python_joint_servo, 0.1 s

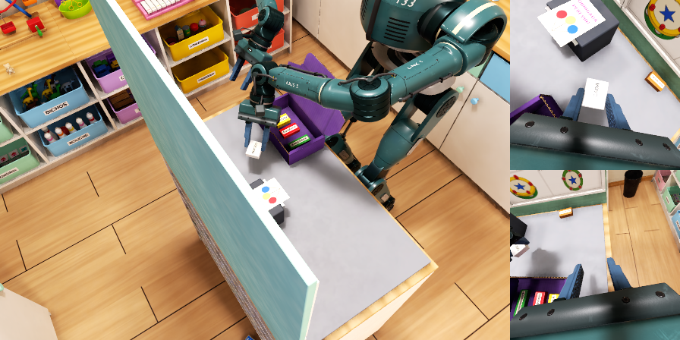R joints 69 58 -81 127 -143 70 67, 486 -189 929, 66 10 -74, 15 -99 0, 44. L joints 90 3 -105 75 64 -88 -64, 559 25 898, 42 33 -85, 65 -76 2, 39. Torso joints 380. Base. Camera 869 644 1859, -23 -48 -85, -85 52 -6
right.servo_j([1.199, 1.014, -1.417, 2.222, -2.493, 1.216, 1.168])
right.gripper.move(0.044)
left.servo_j([1.567, 0.048, -1.835, 1.302, 1.113, -1.535, -1.109])
left.gripper.move(0.039)
torso.move(0.380)
base.move(0.000, 0.000, 0.000)

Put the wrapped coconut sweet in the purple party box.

right.servo_j([1.200, 1.015, -1.416, 2.223, -2.491, 1.217, 1.167])
left.servo_j([1.549, -0.001, -1.789, 1.354, 1.201, -1.745, -0.786])
left.gripper.move(0.029)
torso.move(0.379)
